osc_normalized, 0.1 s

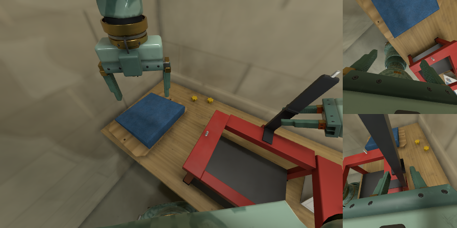R 365 -406 265, 53 62 -57, 76 -65 -1, 50. L 410 40 366, 0 0 -100, 0 -100 0, 110. Base. Camera 176 -8 564, 62 -7 -78, -11 -99 0

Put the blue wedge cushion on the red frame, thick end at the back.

[0.000, 0.000, 0.000, 0.000, 0.000, 0.000, 0.07, 0.000, 0.000, 0.000, 0.000, 0.000, 0.000, -1.00, 0.000, 0.000, 0.000]
